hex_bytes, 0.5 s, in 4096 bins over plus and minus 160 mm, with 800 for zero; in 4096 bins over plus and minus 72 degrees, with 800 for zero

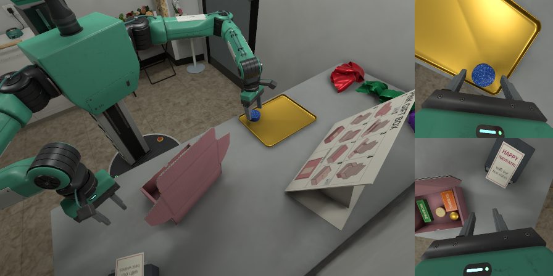R -299 515 185, 14 98 -11, -65 1 -76, 41. L 154 652 677, 15 98 -14, -64 -1 -77, 81. Base. Camera 695, -7 77 63, 100 9 0

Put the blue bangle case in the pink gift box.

7FB8007FC800800800A1A7D67FC8CD80D7FD8034CA800800800
